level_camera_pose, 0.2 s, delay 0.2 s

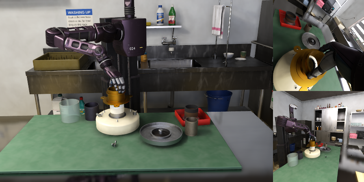R -106 387 1185, 0 100 0, 75 0 -66, 78, tips 12 -7 104, 18 81 106, 3 87 105, -11 81 102, -23 78 91. Base. Camera 601, -1 32 95, 100 2 0
R473597546500600500575500434078t500500500i500500500m500500500r500500500l500500500 B500500500

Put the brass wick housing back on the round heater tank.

R474599546499600499574500433063t501544499i499474500m501483499r501493501l500501499
